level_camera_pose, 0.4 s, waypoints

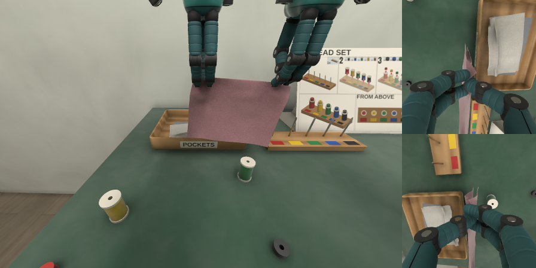R 152 45 270, -1 99 11, -2 11 -99, 0, tips 0 2 141, 12 1 143, -12 5 145. L 5 46 274, 1 99 11, 2 -11 99, 0, tips 0 3 141, 12 -7 145, -12 -6 144. Base. Head 3 32. Camera 259, 0 53 85, 100 0 0
R538511318499599511498511401000t500500500i500500500m500500500 L501512319501599511502489599000t500500500i500500500m500500500 B500500500 E500500

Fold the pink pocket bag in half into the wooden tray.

R527511325499599516499516401000t500514491i500488494m500485492 L490512326501599515501485599000t500485492i500515493m500513494
